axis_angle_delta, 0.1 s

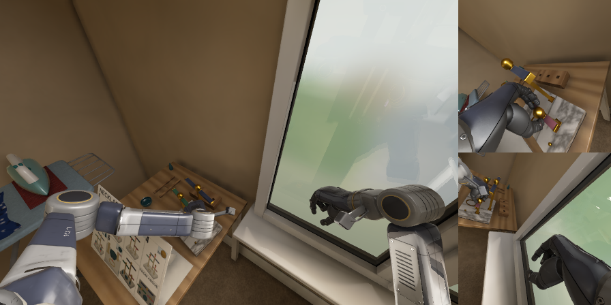R 423 -240 1064, 0 0 -100, 91 42 0, 11, tips 15 29 124, 15 65 125, 6 43 74, -10 40 66, -22 39 60. L 493 151 877, 8 7 -99, -90 -42 -10, 27, tips 16 -26 124, 24 -69 125, 6 -68 125, -10 -41 59, -21 -39 53. Base. Head 4 39. Camera 119 6 1543, 77 6 -63, 7 -100 0

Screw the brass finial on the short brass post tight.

right position: 0.0 0.0 0.0; thumb: 0.0 0.0 0.0; index: 0.0 -0.1 0.0; middle: 0.0 0.0 -0.1; little: 0.1 0.0 -0.1
left position: 0.0 0.0 -0.1; rotation: 0.01 0.01 1.00 24.6; gripper: 2.8; thumb: -0.1 0.0 0.0; index: 0.0 0.0 0.0; middle: 0.0 0.0 0.0; ring: 0.0 0.0 0.3; little: 0.0 0.0 0.3
base: 0.0 0.0 0.0
